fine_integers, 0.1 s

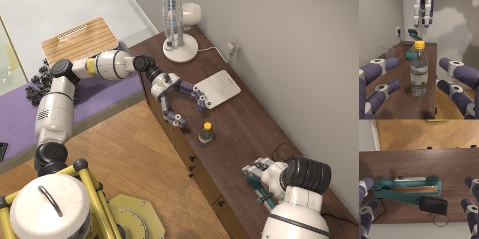R 748 -216 251, 0 0 -100, -2 100 0, 202, tips 29 -117 235, 29 116 235, -29 116 235, -29 -116 235. L 673 244 165, 23 -96 -17, -97 -24 0, 90, tips 29 58 235, 29 -58 235, -29 -58 235, -29 58 235. Camera 402 -184 1280, 17 36 -92, 88 -48 -2
74795,-21554,25109,370,-31399,28,20170,2948,-11659,23465,2948,11637,23472,-2948,11637,23472,-2948,-11636,23472,67295,24401,16514,15241,-11985,12824,9027,2948,5758,23477,2948,-5830,23494,-2948,-5834,23493,-2948,5825,23492

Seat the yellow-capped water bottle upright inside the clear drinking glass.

74810,-21540,25127,373,-31408,-8,20170,2948,-11659,23465,2948,11634,23473,-2948,11634,23473,-2948,-11634,23473,68367,20557,14914,14969,-12199,12595,7888,2948,5158,23377,2948,-4930,23394,-2948,-4934,23393,-2948,4925,23392
